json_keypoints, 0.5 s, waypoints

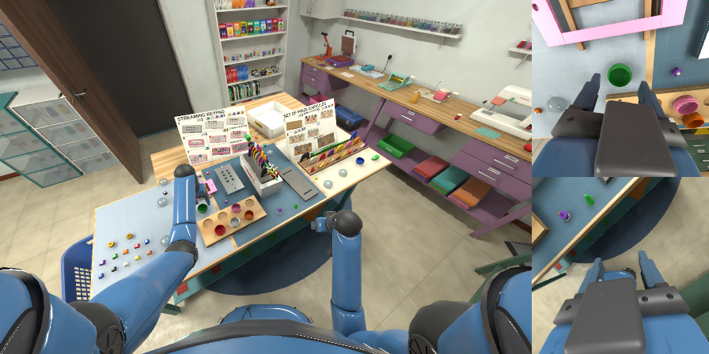R 432 -227 966, 41 0 -91, 1 -100 0, 63. L 590 323 885, 0 0 -100, 20 -98 0, 69. Base. Head 0 49. Camera 109 0 1630, 66 0 -75, 0 -100 0
{"right": {"points": [382.3, -227.7, 1075.1, 431.6, -185.8, 965.8, 432.2, -268.7, 965.8]}, "left": {"points": [589.9, 322.9, 1005.0, 598.8, 279.4, 885.0, 581.0, 366.6, 885.0]}, "base": [0.0, 0.0, 0.000], "head": [-0.002, 0.849]}

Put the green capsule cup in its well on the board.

{"right": {"points": [382.2, -227.7, 1075.2, 431.5, -185.9, 965.9, 432.0, -268.7, 965.9]}, "left": {"points": [589.8, 323.0, 967.2, 599.0, 281.0, 847.1, 581.2, 365.2, 847.2]}, "head": [-0.005, 0.849]}
